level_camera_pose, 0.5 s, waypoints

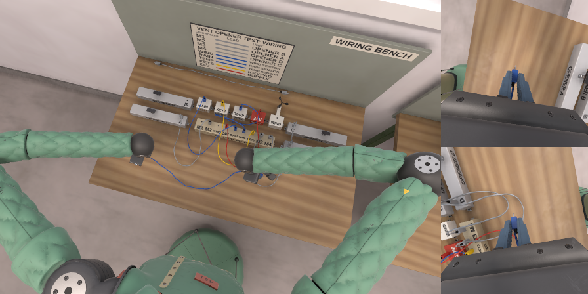R 159 1130 208, 34 94 -6, -32 6 -95, 13. L -351 1129 290, -33 94 7, 23 1 97, 13. Base. Camera 1265, 0 96 28, 100 0 0
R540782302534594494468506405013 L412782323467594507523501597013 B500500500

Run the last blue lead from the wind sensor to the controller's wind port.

R556773335488599511459505409000 L455773337514599495524501597000
